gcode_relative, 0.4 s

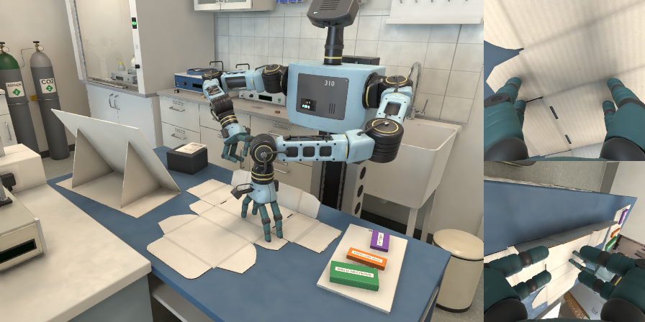R 384 -115 979, 16 64 -75, -14 77 63, 34, tips 19 -25 110, 19 25 109, -19 25 109, -19 -25 110. L 544 86 894, 1 0 -100, -33 -94 0, 112, tips 19 66 130, 19 -66 131, -19 -66 131, -19 66 131. Base. Camera 1176 582 1407, -69 -62 -38, -67 74 1

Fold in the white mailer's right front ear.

T1 G91 G1 X17.0 Y0.3 Z-39.0 A0.1 B-3.5 C0.4 S34.3
T2 G91 G1 X0.0 Y0.0 Z0.0 A0.0 B0.0 C0.0 S100.9
T2 M100 (thumb) -1.0 0.7 1.1
T2 M100 (middle) 0.0 1.0 0.0
